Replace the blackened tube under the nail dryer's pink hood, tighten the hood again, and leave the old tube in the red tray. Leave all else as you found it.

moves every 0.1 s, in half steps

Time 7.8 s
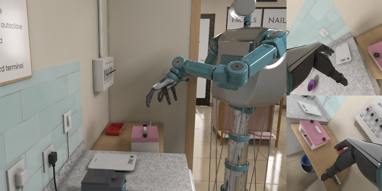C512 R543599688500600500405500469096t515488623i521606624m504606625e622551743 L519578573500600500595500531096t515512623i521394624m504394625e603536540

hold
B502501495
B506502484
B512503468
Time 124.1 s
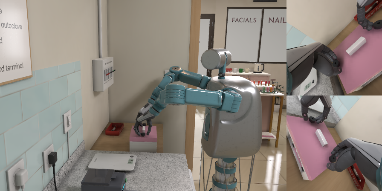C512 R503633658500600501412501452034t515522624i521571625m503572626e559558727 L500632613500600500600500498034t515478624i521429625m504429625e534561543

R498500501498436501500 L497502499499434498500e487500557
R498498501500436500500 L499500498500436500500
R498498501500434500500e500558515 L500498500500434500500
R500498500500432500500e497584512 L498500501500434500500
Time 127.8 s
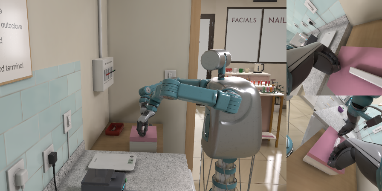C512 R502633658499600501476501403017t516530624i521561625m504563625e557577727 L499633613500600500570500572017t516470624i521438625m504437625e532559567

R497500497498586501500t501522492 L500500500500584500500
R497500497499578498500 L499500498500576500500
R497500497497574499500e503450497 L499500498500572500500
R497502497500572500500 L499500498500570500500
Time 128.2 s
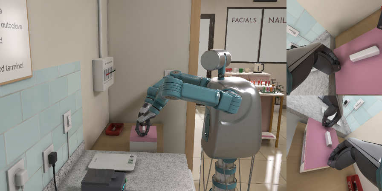C512 R502633658500600501429500430017t516530624i521561625m504563625e560566731 L500633613500600499597500525017t516470624i521437625m504437625e533556554

R497502497500574500500 L499500498500572500500
R495502498500584500500e482494475 L497500499502582499500
R496500500498594501500 L497500499501592497500
R494500501500598500500e467500451 L499500498500596500500e525496434
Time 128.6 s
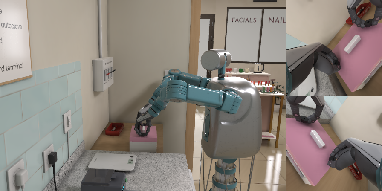C512 R502633658500600501403500474017t515530624i521561625m504563625e557563726 L500633613501600499596499473017t516470624i521438625m504437625e536556540

R494502501500596500500 L499500498500594500500
R494500501500588500500 L499500498502586499500
R496500502500576500500e469504442 L499500498501574497500t499480493
R496500502502566499500 L497500499500562500500
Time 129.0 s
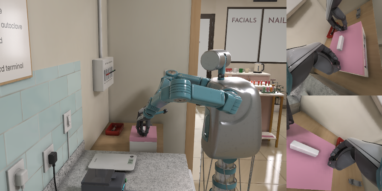C512 R501633658500600500408500540017t515530624i521561624m504562625e551564715 L500633613500600499559499419017t515469624i521437625m504437625e539554533

R496500502502562499500 L497500499500558500500e498544481
R496502502500566500500 L497500499500564500500e495582474
R496502502500572500500 L497500499502572499500e492600484
R497502503501576497500 L497500499502578499500e489598505
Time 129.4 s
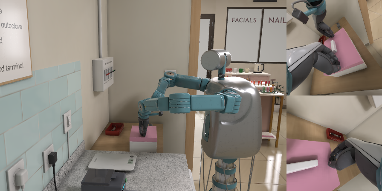C512 R501633658499600500437500577017t514530624i521560624m504563625e546565704 L500633613500600500516500401017t515469624i521437625m504437625e538568529

R497502503501588497500 L497500499500588500500
R500502504499602498500e484520428 L497500499500600500500
R500502504499610498500e488506422 L497500499500610500500
R502502504501610497500e493494417 L498500501500612500500
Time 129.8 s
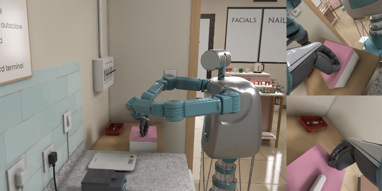C512 R500633659500600500502500600017t514530624i521560624m504563625e543568690 L500633612500600500447500415017t515469624i521437625m504437625e534579540

R501502502501598497500 L498500501500598500500
R501500502500580500500 L499500503498578501500
R503502501500548500500e500528480 L499500503498548501500
R502502499499520498500 L499498503498522501500
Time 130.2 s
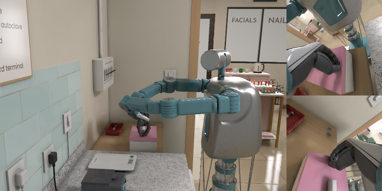C512 R501633659500600501548500588017t513530624i521560624m504563625e543571680 L500633612500600501415501448017t515470624i521438625m504437625e530580558

hold
L501500502
hold
Rt504523492i500489496m501490496
Rt502514496i500493498m501494498 L501500502498498501500t500487496i500508497m500505498
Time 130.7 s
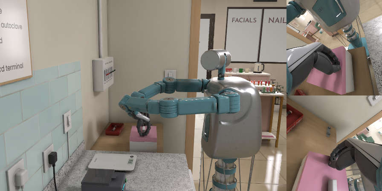C512 R501633659500600500548500588017t514530624i521561624m504563626e543572680 L500633612500600501414500449018t515470624i521438625m504437625e530580558

R502502499500496500500t500502500i500499500m500499500 L501500502498494501500t500498500i500501500m500501500e498492496
R501502497500490500500t499499500i499501500m500501500 L500500500497492499500t500501500i500499500m500499500
R501502497498488501500t499499500i499501500m499502500 L500500500497488499500t500501500i500498500m500498500
R500502496498478501500t499498500i500501500m500502500 L499500498498478501500t500501500i500498500m500498500
